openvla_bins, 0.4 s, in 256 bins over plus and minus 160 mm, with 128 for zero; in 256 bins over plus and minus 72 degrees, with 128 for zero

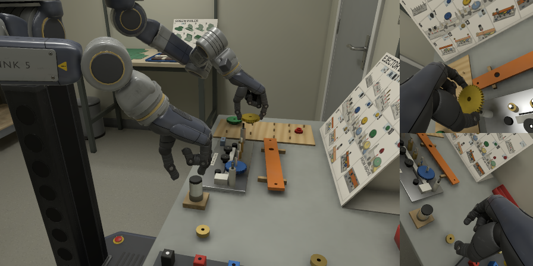R -21 69 544, 2 91 42, 96 -14 25, 20, tips 15 22 124, 15 72 125, 6 43 74, -10 40 66, -21 39 59. L 150 -52 885, 2 91 41, -100 2 -1, 30, tips 15 -16 124, 15 -77 125, 6 -45 63, -10 -42 56, -22 -42 51. Base. Camera 426, -2 -91 -42

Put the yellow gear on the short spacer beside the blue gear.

128 128 128 128 128 128 54 128 128 128 128 128 128 128 128 128 128 128 128 128 128 128 100 164 61 128 121 125 39 128 128 128 128 128 128 128 128 128 128 128 128 128 128 128 128 128 128
